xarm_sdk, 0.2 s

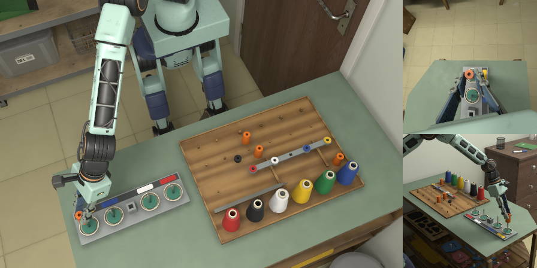R 531 -474 131, 12 -43 -89, -96 -28 0, 24. Base. Camera 993 -283 1221, -45 17 -87, 38 93 -2
arm.set_servo_cartesian([530.5, -473.6, 130.6, -180.0, -26.5, -73.8])
arm.set_gripper_position(148)
base.move(0.0, 0.0, 0.0)

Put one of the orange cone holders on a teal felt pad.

arm.set_servo_cartesian([530.5, -473.6, 115.6, -179.9, -26.6, -73.8])
arm.set_gripper_position(120)
